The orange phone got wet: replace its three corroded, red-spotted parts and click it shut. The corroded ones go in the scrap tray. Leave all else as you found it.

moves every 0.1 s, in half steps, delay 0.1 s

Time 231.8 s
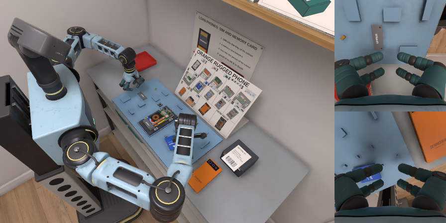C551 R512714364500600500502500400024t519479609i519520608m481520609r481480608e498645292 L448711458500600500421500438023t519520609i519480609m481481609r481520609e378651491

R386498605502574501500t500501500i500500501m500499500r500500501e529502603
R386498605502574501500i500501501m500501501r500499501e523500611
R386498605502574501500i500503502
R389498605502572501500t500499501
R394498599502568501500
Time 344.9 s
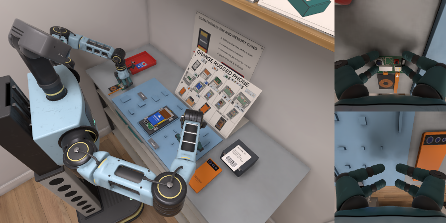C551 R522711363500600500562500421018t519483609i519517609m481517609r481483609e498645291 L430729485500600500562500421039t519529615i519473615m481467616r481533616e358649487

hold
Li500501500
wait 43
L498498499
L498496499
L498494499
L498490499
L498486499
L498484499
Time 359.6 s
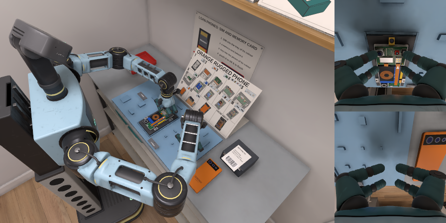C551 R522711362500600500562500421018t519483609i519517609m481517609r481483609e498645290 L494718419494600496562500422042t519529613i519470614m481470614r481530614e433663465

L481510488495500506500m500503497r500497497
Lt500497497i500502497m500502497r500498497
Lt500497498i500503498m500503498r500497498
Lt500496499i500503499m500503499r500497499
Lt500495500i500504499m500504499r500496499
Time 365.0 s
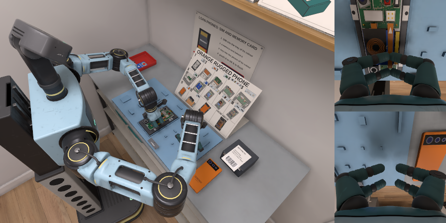C551 R522711362500600500562500421018t519483609i519517609m481517609r481483609e498645290 L482720403510599507562500421000t519505609i519492609m481493608r481507608e434665463

L499508502
L499516502
L499520502
L499520502
L497518503
L497518503
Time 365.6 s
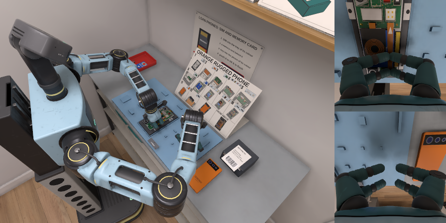C551 R522711362500600500562500421018t519483609i519517609m481517609r481483609e498645290 L482722403510599507562500421000t519505609i519492609m481494607r481507607e434666463

Lm500501501r500499501
hold
hold
L499504502
L499494502
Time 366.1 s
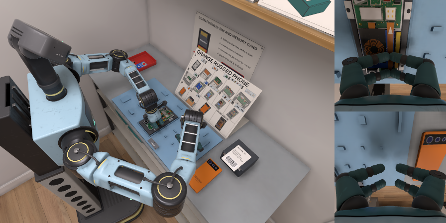C551 R522711362500600500562500421018t519483609i519517609m481517609r481483609e498645291 L482723403509599507562500421000t519505609i519492609m481494605r481506605e434666463

L499486502m500500502r500500502
L497480503
L496480502
Lr500499500
hold
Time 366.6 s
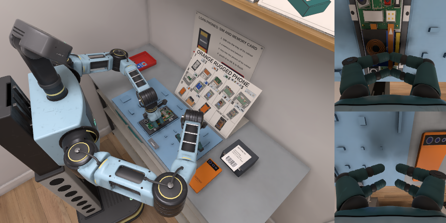C551 R522711362500600500562500421018t519483609i519517609m481517609r481483609e498645290 L482720404510599507562500421000t519505609i519492609m481493608r481507608e434665463

Lm500501500
hold
Lm500502500
Lm500502499r500498499
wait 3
R478500507503522497500t500496500i500503500m500504500r500496500 L493484508499500502500
R457500513505546497500e497496495 L486470519
R436502518507566495500t500497500i500503500e497494492 L472466544497500503500
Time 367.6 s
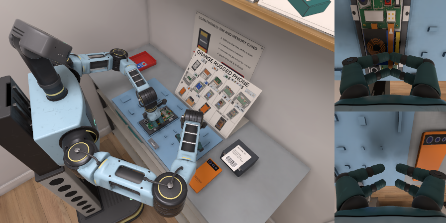C551 R521711363500600501558500418021t519481609i519518609m481518609r481482609e498645290 L482719404509599507562500421000t519505609i519492609m481494608r481507608e433664464

R425502522510578495500 L455472569497500503500
R419504525510582495500 L438480595498500506500
R418504526510584495500 L426482611496500507500
R417504525510584495500 L420484621496500507500
R418502524510586495500 L416486626496500507500
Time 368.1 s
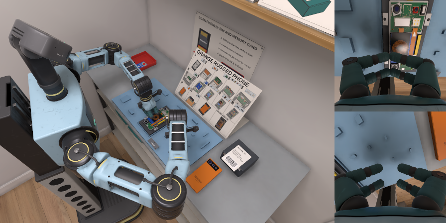C551 R507712367506600505509504401025t519479609i519520609m481521609r481479609e498645290 L472714419507600505562499421000t519505609i519492609m481494608r481507608e419661479

R418502524510586495500 L414486627496500507500
R419502525511586496500 L416486626495500509500
R418504524511584496500 L420486621495500509500
R418508524510580495500 L425486612496500507500
R424518523508572497500e515516561 L435488595498500506500
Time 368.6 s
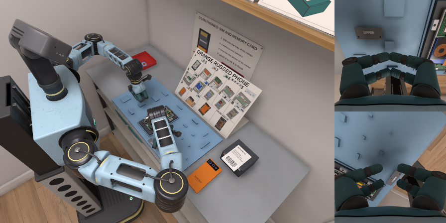C551 R491713372513599506454512412025t519479609i519520609m481521609r481479609e500647296 L457711444503600501562499421000t519505609i519492609m481494608r481507608e392656490

R432532520507564498500e514520560 L445490577498500506500
R451548513507552498500 L462500555
R469558508504540498500 L475510534
R485554502504524498500 L487510518
R493544499
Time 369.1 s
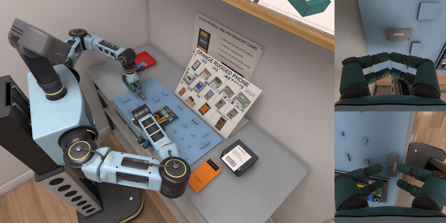C551 R481720376517598504425516436025t519479609i519521609m481521609r481479609e502652305 L448711457500600499562499421000t519505609i519492609m481494608r481507608e379653491

R496526499
L497500500
hold
hold
R500500497
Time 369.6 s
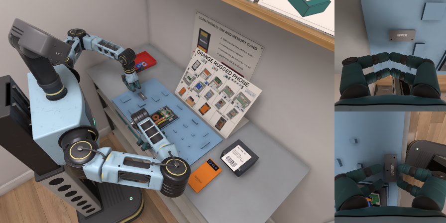C551 R480725376518598504423517438025t519479609i519521609m481521609r481479609e502654306 L448711458500600500562500421000t519505609i519492609m481494608r481507608e379653491

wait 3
R501500498 L500498497
L501500496
hold
R500500497
hold
hold
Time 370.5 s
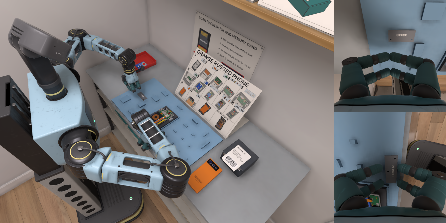C551 R481725376518598504423517438025t519479609i519521609m481521609r481479609e502654305 L448711457500600500562500421000t519505609i519492609m481494608r481507608e379653491

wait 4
R498506499
R500514497
R500516497
R500516497
hold
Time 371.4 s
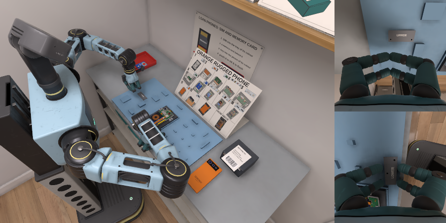C551 R481727376518598504423517438025t519479609i519521609m481521609r481479609e501655305 L448711457500600500562500421000t519505609i519492609m481494608r481507608e379653491

hold
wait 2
Rm500500501
Rt500505500i500495500m500496501r500505500
hold
R498500499500502497500t500505500i500495500m500496501r500505500
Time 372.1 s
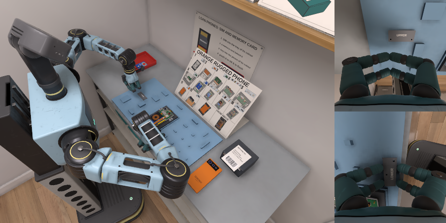C551 R481728376518598504423517438018t519483609i519518609m481518609r481482609e501655305 L448711457500600500562500421000t519505609i519492609m481494608r481507608e379653491

Rt500505500i500495500m500495500r500505500
R498500499t500501500i500499500m500499500r500501500
R498500499500500500500t500502498i500497498m500497498r500503498
Rt500503497i500496496m500496497r500504496
Rt500504497i500494496m500495496r500506496
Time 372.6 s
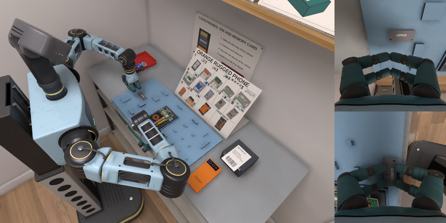C551 R481728376518598504423517439014t519485609i519515609m481515609r481485609e501655306 L448712457500600500562500421000t519505609i519492609m481494608r481507608e379653491

Rt500505498m500494497
Ri500493496m500493496r500507496 Lt500500499
Rt500505497i500492496
R500498497
R500496497 Lt500499500
R498492499
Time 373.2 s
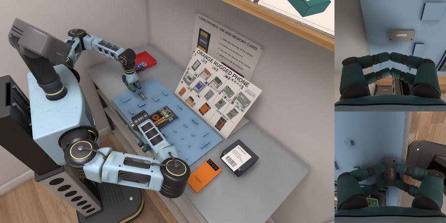C551 R481728376518598504423517439014t519485609i519515609m481515608r481485609e501655306 L448711457500600500562500421000t519506608i519492608m481494608r481507608e379653491

R498486499
R498480499
R498480499
hold
hold
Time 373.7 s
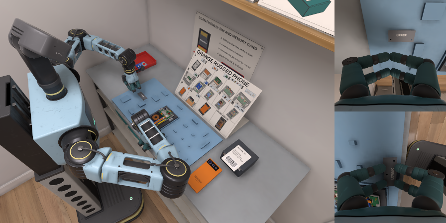C551 R481725376518598504423517439014t519485609i519515609m481515609r481485609e502654305 L448711457500600500562500421000t519505609i519492608m481494608r481507608e379653491

hold
Li500502499
Lt500498499
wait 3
Lt500499499
hold
hold
R499482502499500502500
R498464506500500503500
R491458522499500504500 Li500501499
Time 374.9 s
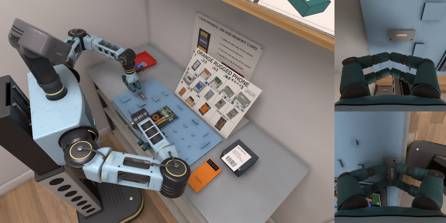C551 R481723376518598504423517439014t519485609i519515609m481515609r481485609e502653306 L448711457500600500562500421000t519505608i519492609m481494608r481507608e379653491

R488462540499500507500e506480545
R482476566497500513500 L498498499
R474486587495500517500 L498498499
R471494597496500520500
R469496595497500519500
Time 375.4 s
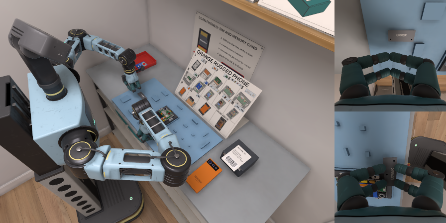C551 R478718387511599502422510439014t519485609i519515609m481515609r481485609e503652319 L448711457500600500562500421000t519505608i519492608m481494608r481507608e379654491

R473498582497500516500
R477500568499500513500
R483508546499500510500
R490512529
R495512514
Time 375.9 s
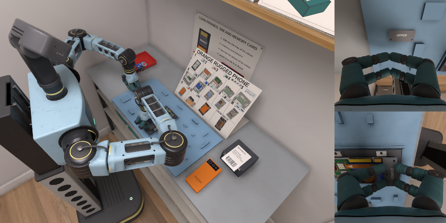C551 R474718401501600499421500439014t519485609i519515609m481515609r481485609e501654331 L448711457500600500562500421000t519505608i519492608m481494608r481507608e379653491

hold
hold
hold
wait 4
R498502496
R498506496
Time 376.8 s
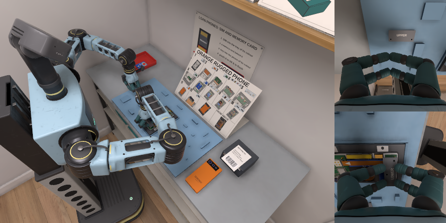C551 R473720403500600499421500438014t519485609i519515609m481515609r481485609e501655332 L448711457500600500562500421000t519505608i519492608m481494608r481507608e379653491

R498508496
R500510494
R500510494 Li500502499
R500508494
R500506497
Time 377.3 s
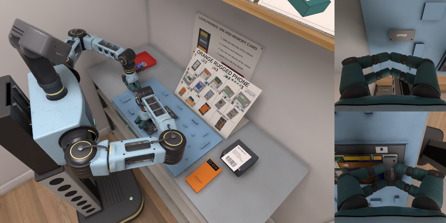C551 R473722402500600499421500438014t519485609i519515609m481515609r481485609e500656332 L448711457500600500562500421000t519505608i519492608m481494608r481507608e379653491

hold
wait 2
R500504497
R500508497t500505498i500492495
R500512497
R500516497
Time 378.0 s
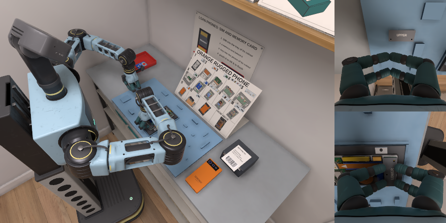C551 R473722402500600500421500438014t519485609i519515609m481515609r481485609e500656332 L448711457500600500562500421000t519505608i519492608m481494608r481507608e379653491

R500520497
R500522497
R500522497
hold
hold
R498514496
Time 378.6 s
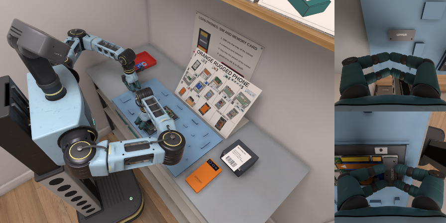C551 R473723402501600500421501438013t519486608i519515608m481515608r481485608e500656332 L448711457500600500562500421000t519505608i519492608m481494608r481507608e379654491

R498508496
R498502496
R498498496
Li500501499
hold
hold
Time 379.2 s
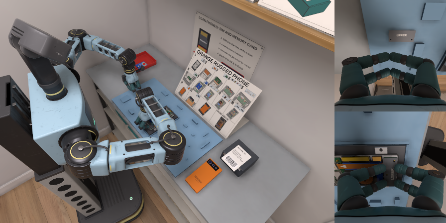C551 R473722402500600500421500438013t519486609i519515609m481515608r481485609e500656332 L448711457500600500562500421000t519505608i519492608m481494608r481507608e379654491

Rt500505497r500507496
Rt500503498i500495497m500496497r500504497
R500500497t500499499i500500499m500500499r500500499
Rt500496500i500504500m500504500r500496500
Rt500495501r500495501
Rt500495501i500505501m500505501r500495501 Li500502499
Rt500496501
R500496497m500501500r500499500
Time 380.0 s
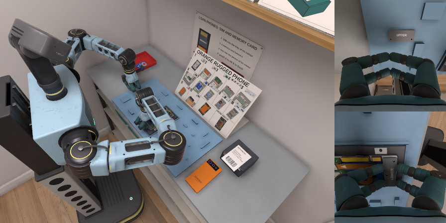C551 R473722402500600500421500438021t519481609i519519609m481519609r481481609e500656332 L448711457500600500562500421000t519505608i519492608m481494608r481507608e379653491

R500492497t500498501
R500486497t500499501i500499500
R498480499t500501500
Rt500502500
R498490499
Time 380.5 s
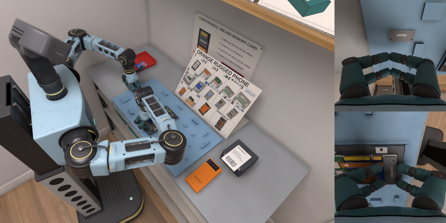C551 R473720402500600500421500439022t519480609i519519609m481519609r481480609e501655332 L448711457500600500562500421000t519505608i519492608m481494608r481507608e379653491

hold
Ri500501500
R500498497
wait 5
L507502495500526500500t500501500i500500499m500500499r500499500
L515506495500552500500t500508501i500494501m500494501r500505501
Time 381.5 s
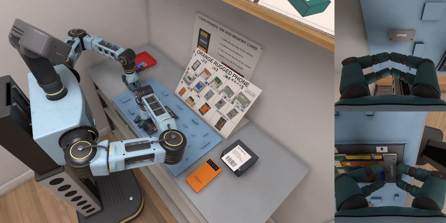C551 R473719402500600499421500438022t519481609i519519609m481519609r481480609e501655332 L448711457500600500562500421000t519505608i519492608m481494608r481507608e379653491

L522510496500572500500t500515501i500488501m500488501r500512501e526500501
L525512496500582500500t500516501i500487501m500487501r500514501
L525510496500584500500t500510500m500490500
L525510496500586500500
L525510496501586498500
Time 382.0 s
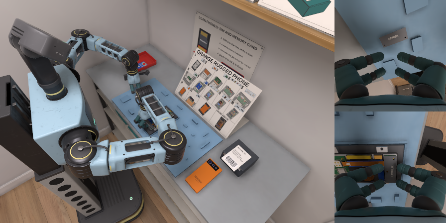C551 R473719402500600499421500438022t519481609i519519609m481519609r481480609e501655332 L452713457499600500523500403025t519521610i519480609m481482609r481519610e384654491

L525512496500586497500
L524512494500586497500
L525512496500586500500t500499500i500501500
L528516495500586500500
L531524495500584500500
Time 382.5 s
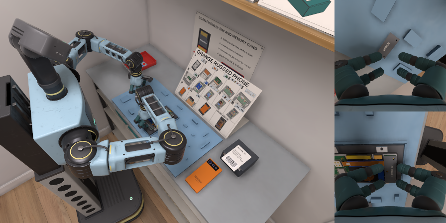C551 R473719402500600499421500438022t519481609i519519609m481519609r481480609e501655332 L457716456500600500460500408027t519522609i519478609m481479609r481521610e390656490

L525534496500578500500
L517540496500570497500
L508540497501548498500
L503536497
L500524497500512500500
